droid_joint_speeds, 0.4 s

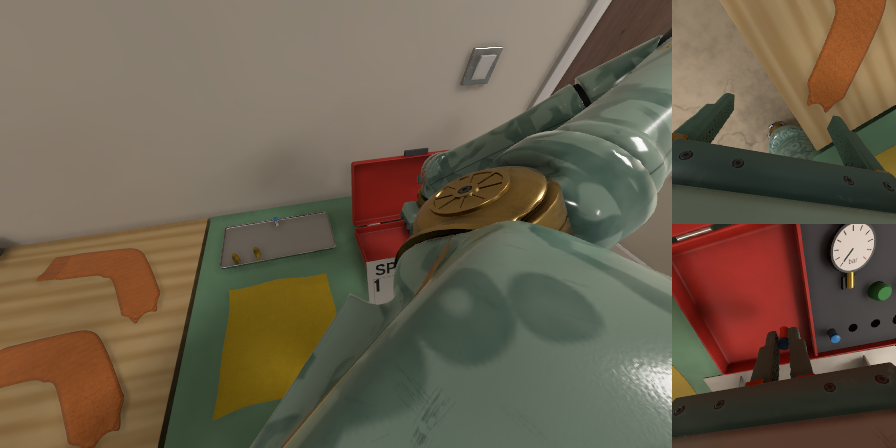R joints 55 127 -97 135 91 -50 69, 136 -496 890, 0 0 -100, -70 -71 0, 12. L joints 67 59 -65 123 98 -109 94, 455 260 949, 26 0 -97, 0 -100 0, 110. Torso joints 325. Base. Head -57 48. Camera 113 -66 1360, 36 -56 -74, -84 -54 0

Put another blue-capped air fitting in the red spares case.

[0.13, 0.40, -0.54, -0.27, 0.20, 0.37, -1.06, 1.00, 0.01, 0.00, 0.00, 0.00, 0.01, -0.01, 0.01, 0.00, -0.001, 0.000, 0.000, 0.000, 0.00, 0.00]
